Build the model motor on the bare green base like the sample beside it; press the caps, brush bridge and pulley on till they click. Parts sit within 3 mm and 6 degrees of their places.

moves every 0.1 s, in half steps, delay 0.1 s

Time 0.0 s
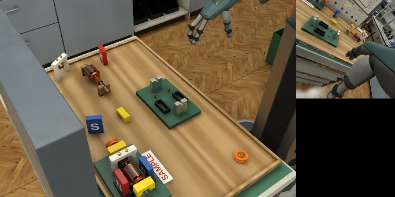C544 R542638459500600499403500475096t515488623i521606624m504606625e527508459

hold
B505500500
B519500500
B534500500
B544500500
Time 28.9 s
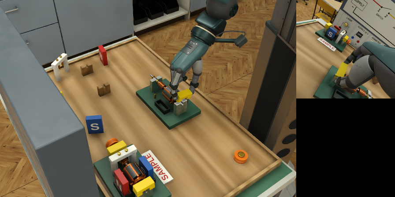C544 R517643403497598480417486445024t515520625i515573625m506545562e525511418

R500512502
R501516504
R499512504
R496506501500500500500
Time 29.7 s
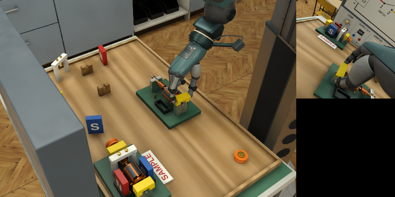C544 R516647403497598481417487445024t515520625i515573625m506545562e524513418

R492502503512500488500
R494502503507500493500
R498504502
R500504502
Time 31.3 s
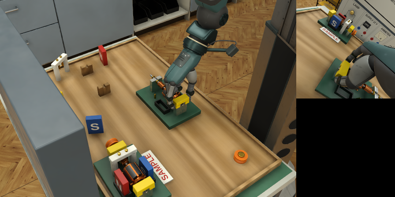C544 R515652404506599489416499445022t516521624i516572625m506545563e524513419

hold
R500512502t503536488i505466488
R500498502t501513498i502488498
R498484502t500499500i499501500
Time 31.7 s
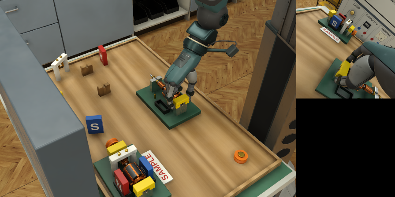C544 R515652404506599489416499445022t515521624i516572625m506545563e524513419

R500482500t499497500i498503500
R500484500500500500500t500495499i499504499
R500490500t500487499i500513500m500499505
R500492500t500489500m500498507
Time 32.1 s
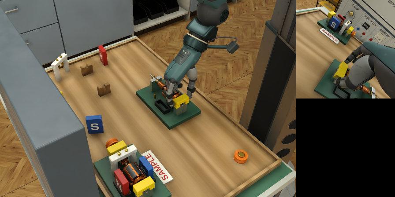C544 R515649404506599490416500445027t515518624i515575625m506545563e524510419

R500484500t500494500i500506500m500498508
R500474500t499500500m500500506
R500470500t500502500m500501504
R502476502m500501503
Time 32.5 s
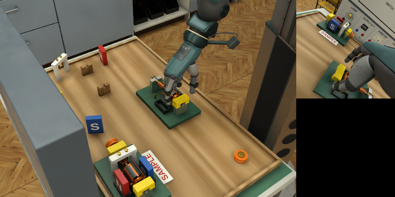C544 R515645404506599490416500445040t515508624i515585625m506543571e525506420

R500486500
hold
hold
hold
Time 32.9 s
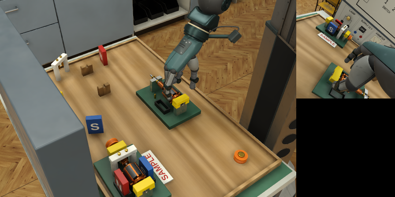C544 R515642404507599490416500445039t515510624i515584625m506544574e526502421

R467500508504504501500
R432500518508506501500
R407500525510508500500
R396502529512510498500
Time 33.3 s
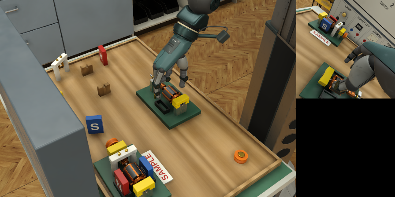C544 R508642405506600493415501447039t515510624i515584625m506544574e523502425

R392500530512510498500
R392500532510508498500
R392500532510508498500
R390502532509508496500
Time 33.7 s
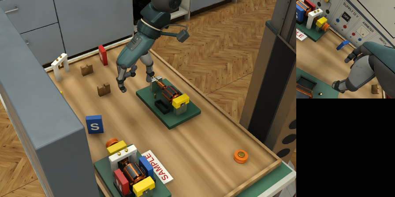C544 R486642412507600500412507454039t515510624i515584625m506544574e517501435

R390504532508508497500
R392504534507508495500
R392504534507508495500
R392506532505508495500
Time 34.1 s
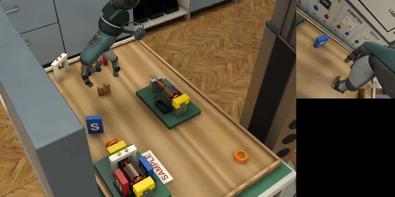C544 R460643419512599507409514460039t515510624i515584625m506544574e511505443

R392508532505508495500
R396510531503508495500
R409516527504506497500
R429520521502504498500
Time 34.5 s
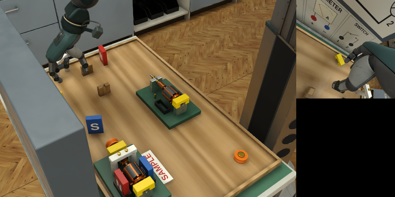C544 R438645426517598509408520466039t515510624i515584625m506544574e506516449

R460514513
hold
hold
R500500500500500500500
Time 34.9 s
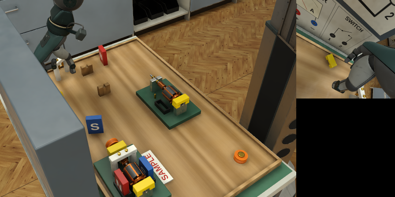C544 R431648428519598510408521468039t515510624i515584625m506544574e504525452

hold
hold
R500524500
R500546500
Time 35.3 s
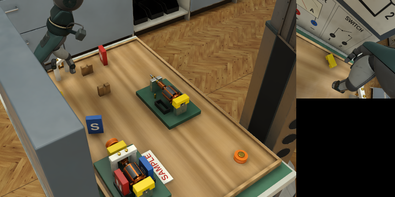C544 R430648428519598510408521468039t515510624i515584625m506544574e504526452

R500554500
R504546499
R518526499
R528508497
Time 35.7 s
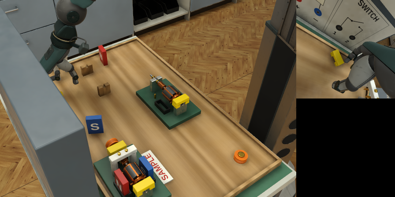C544 R431659428519598510408521468039t515510624i515584625m506544574e504535452

R533500492498500500500
R532500488
R529500482
R523496480498498500500
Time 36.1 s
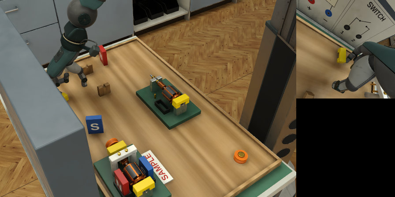C544 R438659426519598509408520467039t515510624i515584625m506544574e504532450

R514480487
R501464494498500502500
R486464488494502513500
R476478478490502522500
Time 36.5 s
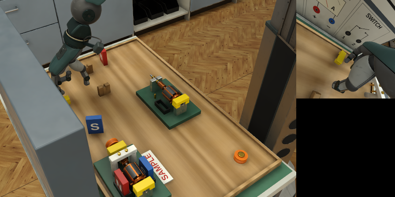C544 R439654423516598507407518467039t515510624i515584625m506544574e505526449

R473490472488500525500
R473494472488500525500
R480498477491500520500
R485498486492500514500
